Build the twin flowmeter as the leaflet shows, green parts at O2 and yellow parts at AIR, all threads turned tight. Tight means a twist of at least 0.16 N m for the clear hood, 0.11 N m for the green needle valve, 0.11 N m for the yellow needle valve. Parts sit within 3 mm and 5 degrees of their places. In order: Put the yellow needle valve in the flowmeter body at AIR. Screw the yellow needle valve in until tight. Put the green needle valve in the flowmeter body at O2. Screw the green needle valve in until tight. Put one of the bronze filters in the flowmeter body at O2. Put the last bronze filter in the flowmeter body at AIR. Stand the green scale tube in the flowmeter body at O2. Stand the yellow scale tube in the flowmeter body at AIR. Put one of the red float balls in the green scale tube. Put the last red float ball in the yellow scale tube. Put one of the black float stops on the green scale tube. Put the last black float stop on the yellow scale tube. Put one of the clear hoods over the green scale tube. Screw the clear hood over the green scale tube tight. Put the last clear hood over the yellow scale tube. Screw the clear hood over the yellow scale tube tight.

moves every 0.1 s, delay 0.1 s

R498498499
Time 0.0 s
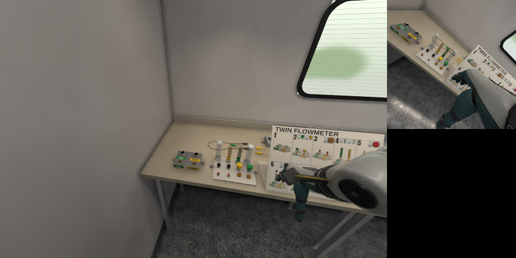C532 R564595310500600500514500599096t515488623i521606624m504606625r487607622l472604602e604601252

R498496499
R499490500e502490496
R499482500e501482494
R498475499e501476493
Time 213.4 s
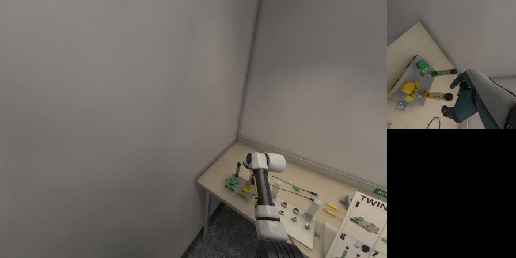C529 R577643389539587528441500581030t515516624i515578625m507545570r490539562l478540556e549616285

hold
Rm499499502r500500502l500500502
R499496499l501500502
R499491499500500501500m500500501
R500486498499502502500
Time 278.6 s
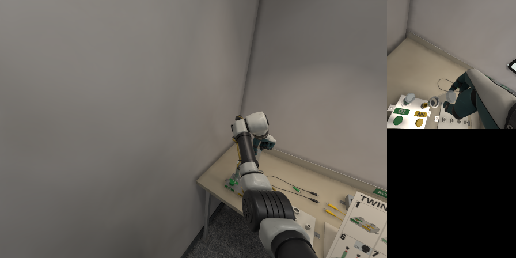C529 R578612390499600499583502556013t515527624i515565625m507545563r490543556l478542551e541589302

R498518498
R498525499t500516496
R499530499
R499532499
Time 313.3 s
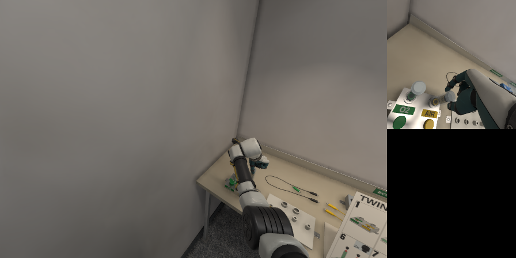C529 R578641390499600499583501556010t506529625i524562625m507545570r490542562l479540557e542599298

Rt513517494i494486494
Rt512519494
Rt510519494
Rt501500499i498502500
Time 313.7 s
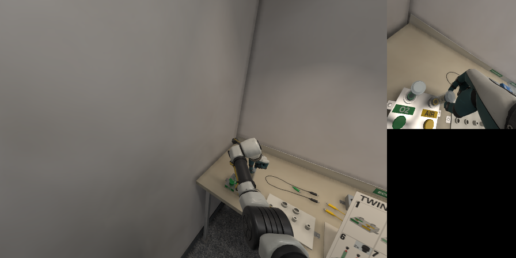C529 R578641390499600499583501556013t515527625i516565625m507545570r490542562l479540557e541599298

Rt500496499i499505500
Rt499496499i500505500
Rt495498500i504502500
Rt489501500i511499500
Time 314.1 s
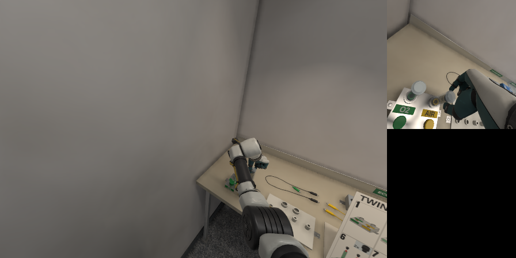C529 R578641390499600499583501556019t514523624i517569625m507545570r490542562l479540557e541599298

Rt484506500i514494500
Rt487508500i513492500
Rt495510500i504491499
Rt506513499i496488497
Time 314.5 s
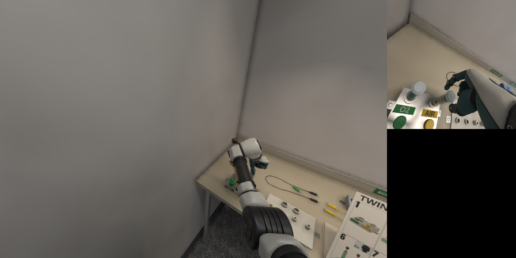C529 R578641390499600499583501556008t498530624i532562625m507545570r490542562l479540557e541599298

Rt512516498i491484495
Rt516511499i493487496
Ri494488496
Rt515511498i493488495
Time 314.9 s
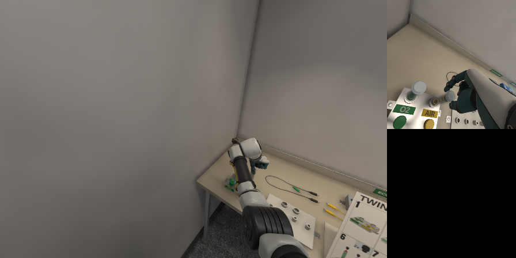C529 R578641390499600499583501556005t502532625i529559625m507545570r490542562l479540557e542599298

Rt514513497
Rt514514496i492487494
Rt514515495
Rt514517495i494486494
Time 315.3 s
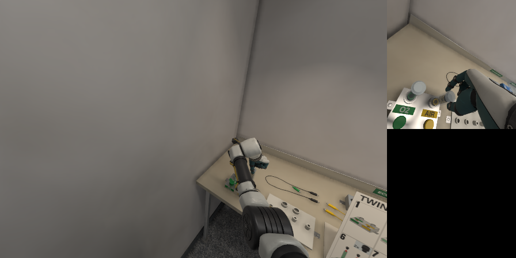C529 R578641390499600499583501556011t507528625i523562625m507545570r490542562l479540557e542599298

Rt512518494i495485494
Rt511519494
Rt503500499i496501500
Rt501498499i499503500
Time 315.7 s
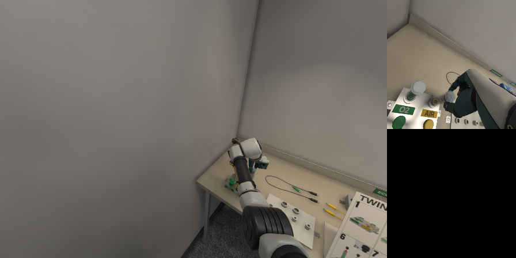C529 R578641390499600499583501556014t515526625i516565625m507545570r490542562l479540557e541599298

Rt500496500i500505500
Rt497497500i502503500
Rt491500500i508501500
Rt486504500i514496500
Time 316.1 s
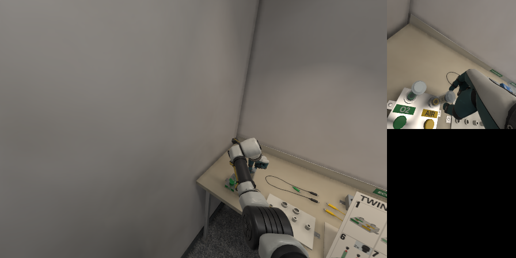C529 R578641390499600499583501556019t511523624i518569626m507545570r490542562l479540557e541599298

Rt485508500i514493500
Rt491509499i508492499
Rt501512499i499489498
Rt511515499i493485496
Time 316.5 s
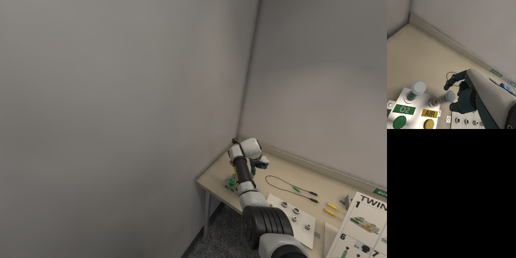C529 R578641390499600499583502556005t498533624i531560625m507545570r490542562l479540557e541599298

Rt514516498i492484495
Rt515511499i493488496
Rt515510498i493488495
Rt515511498i492488495
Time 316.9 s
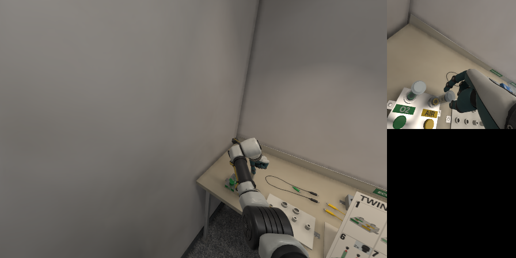C529 R578641390499600499583501556005t502532625i528559625m507545570r490542562l479540557e542599298

Rt515513496i493488494
Rt515515496i493487494
Rt514516495i494486494
Rt513518494i494485494
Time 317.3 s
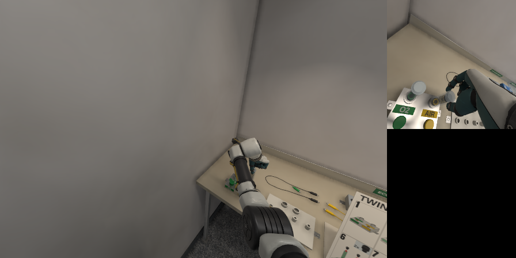C529 R578641390499600499583501556011t508528625i522563625m507545570r490542562l479540557e541599298

Rt512519494
hold
Rt501499499i498502500
Rt500496499i499505500
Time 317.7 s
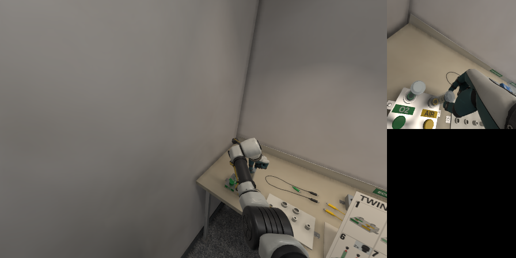C529 R578641390499600499583501556014t516526625i516565625m507545570r490542562l479540557e541599298

Rt498496499i500505500
Rt494498500i506502500
Rt487502500i511498500
Rt484507500i514494500
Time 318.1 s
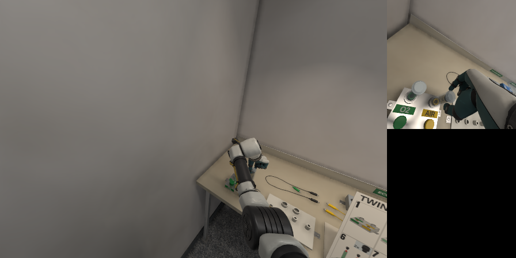C529 R578641390499600499583501556019t509523624i522569625m507545570r490542562l479540557e541599298

Rt488509500i511492500
Rt498511500i504491499
Rt508514499i495487497
Rt513516498i491484495
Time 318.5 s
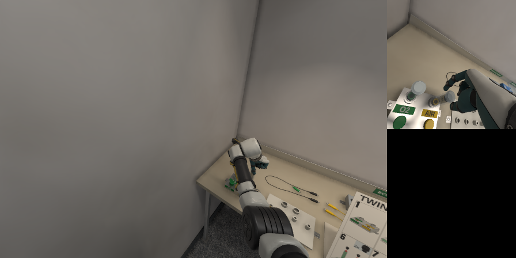C529 R578641390499600499583502556004t499533625i530559625m507545570r490542562l479540557e541599298

Rt515511499i492488496
hold
Rt515511498i494488495
Rt515513496i494487494
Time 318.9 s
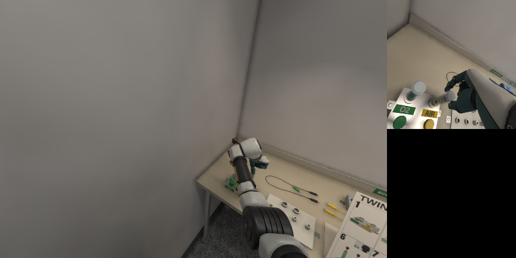C529 R578641390499600499583501556007t503531625i527560626m507545570r490542562l479540557e542599298

Ri493487494
Rt514516495
Ri494485494
Rt512519494i496484494
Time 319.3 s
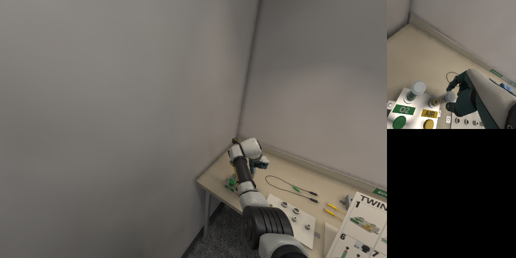C529 R578641390499600499583501556012t510527625i521563626m507545570r490542562l479540557e541599298

Ri497484494
Rt504500499i497501500
Rt503497499i498504499
Rt502496499i499505499
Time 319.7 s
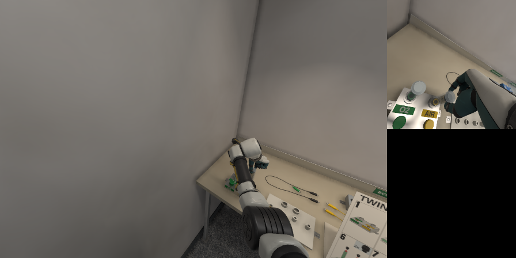C529 R578641390499600499583501556016t513525625i516566625m507545570r490542562l479540557e541599297

Rt498498500i503503500
Rt490501500i509500500
Rt485505500i514495500
Rt485508500i513492500
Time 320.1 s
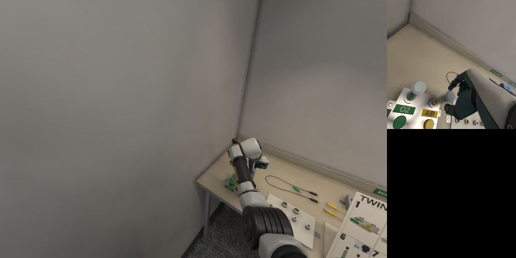C529 R578641390499600499583501556017t505525624i525568625m507545570r490542562l479540557e541599298

Rt493509500i506491500
Rt504513499i498489498
Rt512516498i492485495
Rt514516497i492485494
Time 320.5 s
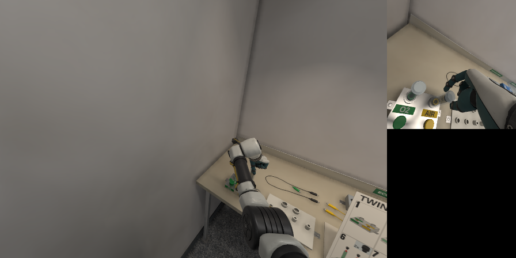C529 R578641390499600499583502556003t500534624i530558625m507545570r490542562l479540557e541599298

Rt515510499i493488496
hold
Rt515511498i493488495
Rt516512497i493488494
Rt517513496i493488494
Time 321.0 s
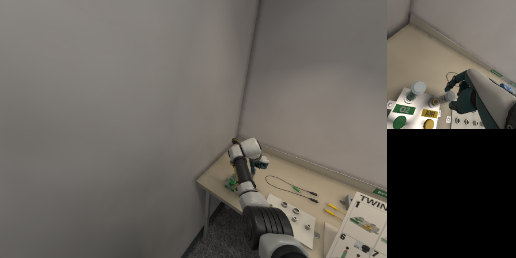C529 R578641390499600499583501556005t501532624i526560625m507545570r490542562l479540557e541599298

Rt517514495i493487494
Rt518515495
Ri495486495
hold
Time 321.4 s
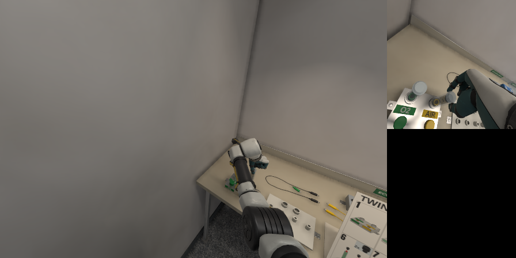C529 R578642390499600500582501557009t502529623i519562625m507545570r490542562l479540557e541599297

Rt512496501i496505500
Rt511494501i498507500
Rt508496501i500506500
Rt496499500i506502500
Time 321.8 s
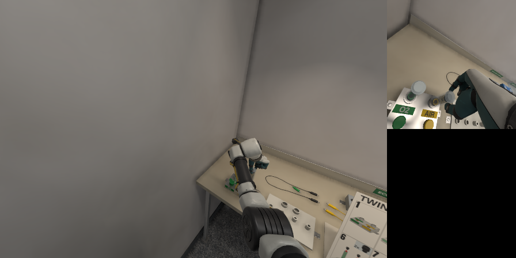C529 R578641390499600499583501556018t513524624i516569625m507545570r490542562l479540557e541599298

Rt488503500i513497500
Rt485507500i515493500
Rt490509500i510492500
Rt499511500i501490499
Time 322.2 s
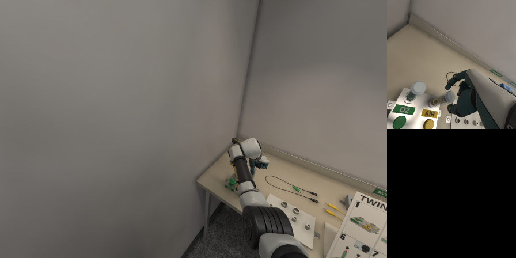C529 R578641390499600499583501556011t498529625i532563625m507545570r490542562l479540557e541599298

Rt509515499i493486497
Rt514516497i491484494
Rt515511499i493488496
hold
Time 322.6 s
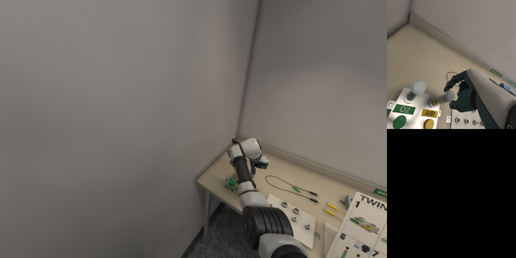C529 R578641390499600499583501556003t501534624i529558625m507545570r490542562l479540557e541599298

Rt515511498i493488495
Rt516512497i493488494
Rt517512496i493488494
Rt518513496i493488494
Rt518515495i493488494
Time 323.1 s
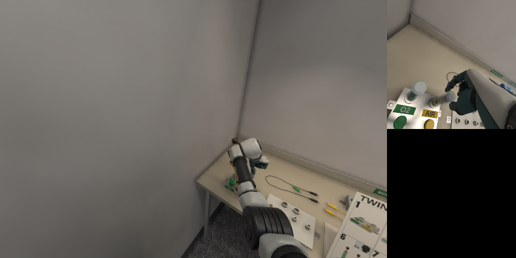C529 R578641390499600499582501557006t501531623i525560625m507545570r490542562l479540557e542599297

Ri494487495
Rt517517495
Rt512514497i498487496
Rt510506499i498496498
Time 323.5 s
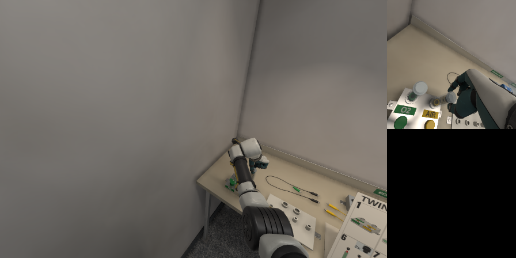C529 R578641390499600499582501557011t505528624i518563625m507545570r490542562l479540557e542599297

Rt509496501i498505500
Rt509495501i498506500
hold
hold
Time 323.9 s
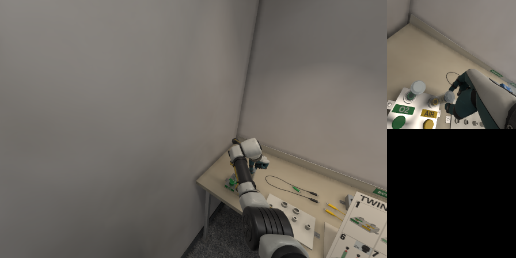C529 R578641390499600499583501556018t513524624i515568625m507545570r490542562l479540557e541599298

hold
hold
Rm500500501r500500501
Rt501500500i500501500m499500502r500498504l500500502
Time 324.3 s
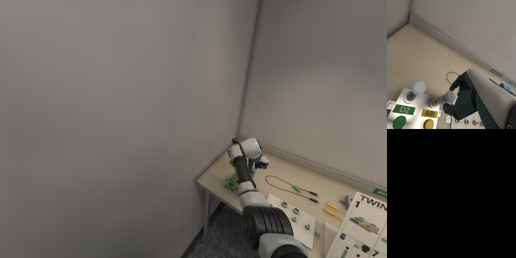C529 R578641390499600499583501556020t514523624i515570625m507545570r490542562l479540557e541599298

hold
Rt501493500i500508500m500500502r500499503
Rt500490500i500510500l500499501
hold
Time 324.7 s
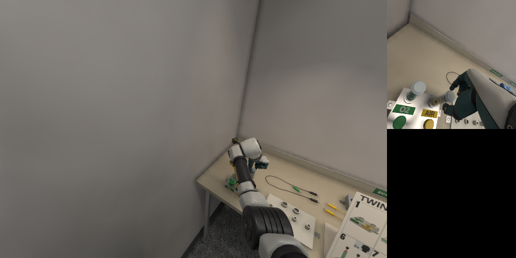C529 R578641390499600499583501556028t515518625i515577625m506545572r490540566l479540559e541599298

Rm500499502
hold
hold
R499497499
R499493499
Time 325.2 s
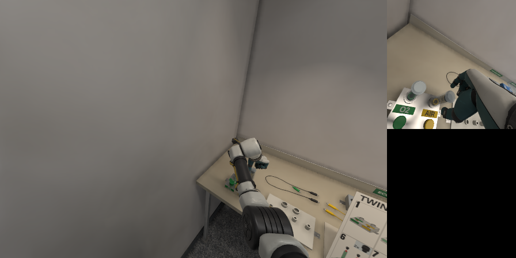C529 R578641390499600499583501556034t515513624i515580625m506544574r490540566l478539559e541599298

R499487499
R498478498502500499500
R498471497505500498500
R498465496510500497500
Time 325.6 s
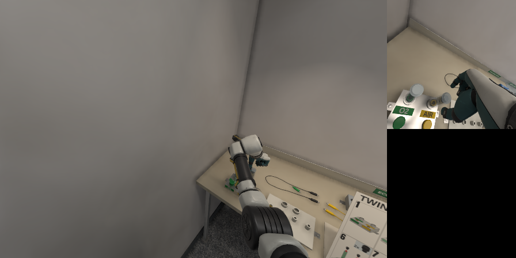C529 R578634390500600502583498556034t515513624i515580625m506544574r490540566l478539559e541600297

R497463494514500497500
R497464491516500497500
R497466489516500497500
R497469489514500497500
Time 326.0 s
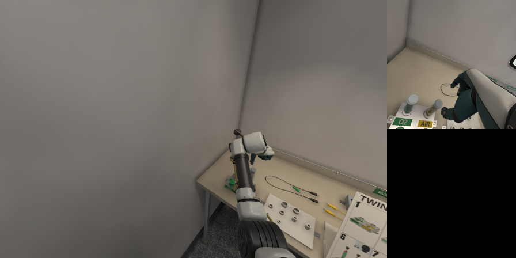C529 R578619388505597524582483554034t515513624i515580625m506544574r490540566l478539559e537609291

R497473489511500497500
R497480492507500498500
R498487495
R499493497501500500500
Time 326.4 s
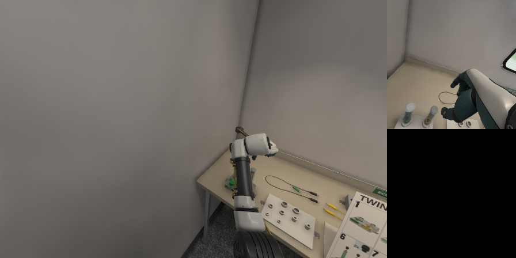C529 R577610385508593535582474551034t515513624i515580625m506544574r490540566l478539559e535612289

R499497499501500500500
hold
hold
hold
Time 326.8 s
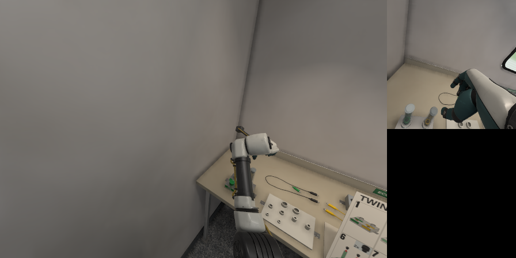C529 R577610385507593536582474551034t515513624i515580625m506544574r490540566l478539559e535612288

hold
hold
hold
hold
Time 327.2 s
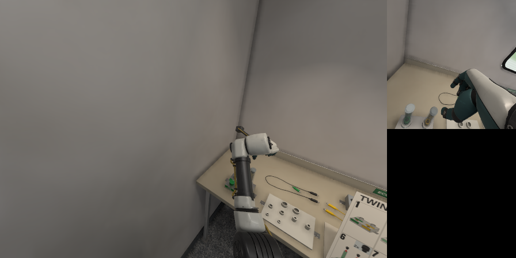C529 R577610385507593536582474551034t515513624i515580625m506544574r490540566l478539559e535612288

hold
hold
hold
hold
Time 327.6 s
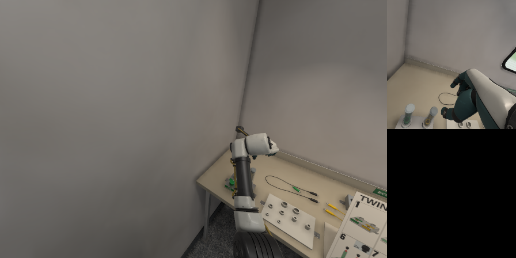C529 R577610385507593536582474551034t515513624i515580625m506544574r490540566l478539559e535612288

done
